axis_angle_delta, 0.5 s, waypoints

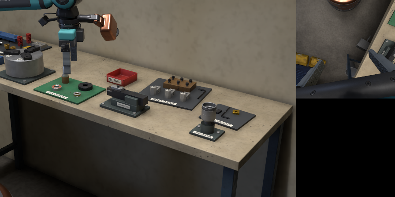R 584 -109 1127, 0 0 -100, 0 100 0, 110. Base. Camera 867 -1586 1679, -2 91 -41, 100 3 2

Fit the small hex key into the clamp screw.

position: 0.1 0.0 0.0
base: 11.9 -8.1 8.3
